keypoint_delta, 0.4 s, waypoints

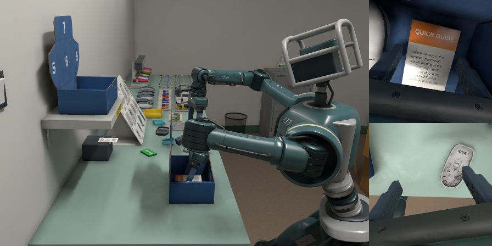R 52 467 1478, -10 99 -3, -28 0 96, 92. L 29 607 1243, -30 95 -1, -2 0 100, 81. Base. Camera 627, 1 30 95, 100 -2 0

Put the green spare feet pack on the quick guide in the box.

R500500500 L501460500500499500500499500 B500500500
